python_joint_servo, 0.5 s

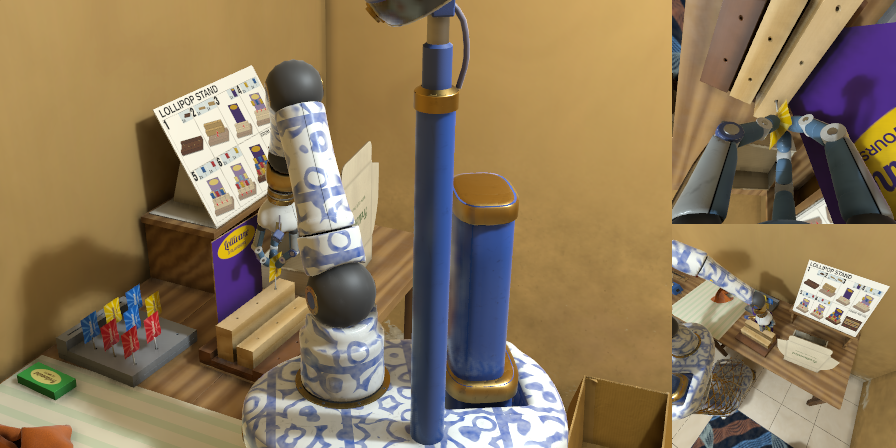R joints 67 25 -14 112 23 38 -66, 198 -442 172, 14 -11 -98, 85 -50 17, 9, tips 0 -14 146, 10 6 146, -11 6 145. Torso joints 559. Base. Camera 152 1219 1038, -5 -90 -43, -100 6 0
arm.servo_j([1.170, 0.442, -0.252, 1.949, 0.401, 0.667, -1.158])
arm.gripper.move(0.009)
arm.move_thumb(0.000, -0.014, 0.146)
arm.move_index(0.010, 0.006, 0.146)
arm.move_middle(-0.011, 0.006, 0.145)
torso.move(0.559)
base.move(0.000, 0.000, 0.000)

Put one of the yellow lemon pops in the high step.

arm.servo_j([1.219, 0.456, -0.214, 1.960, 0.459, 0.639, -1.223])
arm.gripper.move(0.000)
arm.move_thumb(0.000, -0.006, 0.143)
arm.move_index(0.006, 0.000, 0.143)
arm.move_middle(-0.012, 0.003, 0.145)
